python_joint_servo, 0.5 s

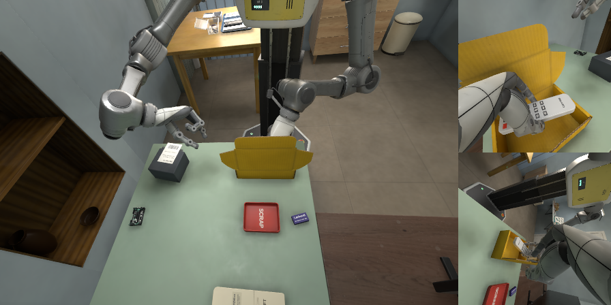R joints 58 34 -44 51 -69 101 24, 651 -109 252, 15 62 -77, -97 24 0, 15, tips 15 28 135, 17 72 136, 7 47 81, -11 43 71. L joints 10 22 -41 118 5 -71 63, 535 64 102, 1 -40 -92, -100 -5 1, 26, tips 13 -19 134, 16 -74 135, 7 -48 67, -11 -46 60. Torso joints 849. Base. Camera 988 182 715, -53 -31 -79, -33 93 -14
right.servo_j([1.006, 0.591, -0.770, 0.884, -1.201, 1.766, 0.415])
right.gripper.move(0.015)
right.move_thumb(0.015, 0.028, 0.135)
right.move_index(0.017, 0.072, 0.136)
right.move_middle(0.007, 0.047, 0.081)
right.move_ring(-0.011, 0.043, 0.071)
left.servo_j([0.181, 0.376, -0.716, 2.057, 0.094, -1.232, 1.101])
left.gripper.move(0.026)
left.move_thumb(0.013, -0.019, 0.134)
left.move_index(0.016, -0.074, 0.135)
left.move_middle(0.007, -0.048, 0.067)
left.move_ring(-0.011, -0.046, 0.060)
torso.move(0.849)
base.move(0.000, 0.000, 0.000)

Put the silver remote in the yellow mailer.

right.servo_j([1.006, 0.592, -0.769, 0.883, -1.202, 1.766, 0.414])
right.move_index(0.017, 0.073, 0.136)
right.move_middle(0.007, 0.047, 0.080)
right.move_ring(-0.011, 0.043, 0.072)
left.servo_j([0.143, 0.370, -0.722, 2.003, 0.068, -1.156, 1.093])
left.gripper.move(0.011)
left.move_thumb(0.012, -0.029, 0.133)
left.move_index(0.017, -0.064, 0.133)
left.move_middle(0.007, -0.048, 0.068)
left.move_ring(-0.011, -0.045, 0.061)
